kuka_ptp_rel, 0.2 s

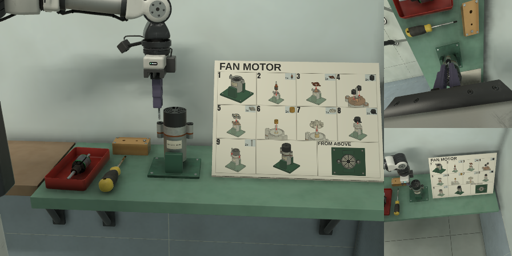R joints -15 111 96 93 69 83 -165, 697 -284 180, 0 0 -100, 100 -1 0, 8. Torso joints 627. Camera -285 -422 472, 94 5 -34, 6 -100 0

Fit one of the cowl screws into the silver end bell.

PTP_REL {A1 0.24, A2 -0.78, A3 0.97, A4 0.37, A5 0.82, A6 -1.04, A7 -0.34}
GRIP(5.4)
